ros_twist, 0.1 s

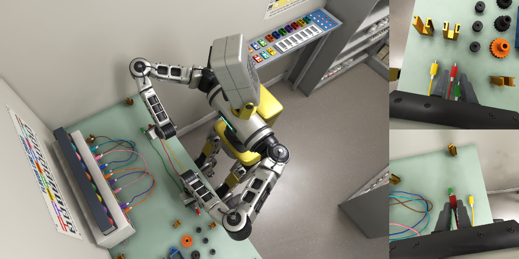R 331 -267 125, 7 -64 -77, -100 -10 -1, 14. L 353 166 43, 3 42 -91, 100 -7 0, 25. Base. Camera 561 346 1277, -31 -37 -88, -83 56 5

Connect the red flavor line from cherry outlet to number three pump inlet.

right_twist: {linear: {x: 0.000, y: 0.000, z: 0.000}, angular: {x: 0.00, y: 0.00, z: 0.00}}
right_gripper: {position: 0.000}
left_twist: {linear: {x: 0.001, y: 0.012, z: -0.076}, angular: {x: 0.00, y: 0.00, z: 0.00}}
left_gripper: {position: 0.025}
cmd_vel: {linear: {x: 0.000, y: 0.000}, angular: {z: 0.00}}
